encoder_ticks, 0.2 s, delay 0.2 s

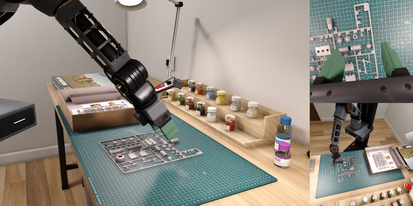R joints -15 48 89 51 23 102, 625 208 101, 37 40 -84, 75 -66 1, 66. Torso joints 482. Camera 858 -507 400, -33 90 -29, 94 35 1
1879,2594,3058,2626,2304,3210,66,482

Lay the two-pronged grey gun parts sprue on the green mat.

1885,2640,3056,2714,2288,3114,66,482
